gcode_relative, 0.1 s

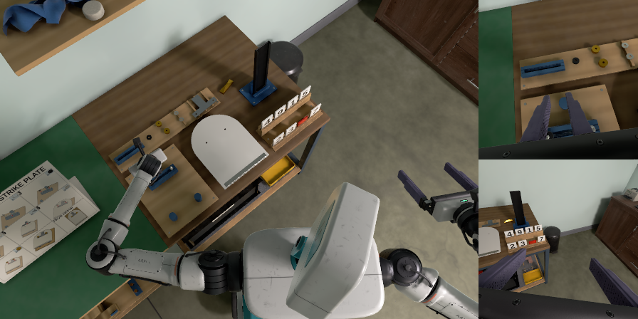R 300 -354 439, 82 14 -56, 15 -99 -3, 128. L 485 526 101, 40 28 -87, 58 -81 0, 31. Base. Camera -6 170 1388, 35 0 -94, -3 -100 -1

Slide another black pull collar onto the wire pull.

T2 G91 G1 X22.0 Y3.3 Z-2.3 A-0.4 B0.6 C-1.2 S31.0
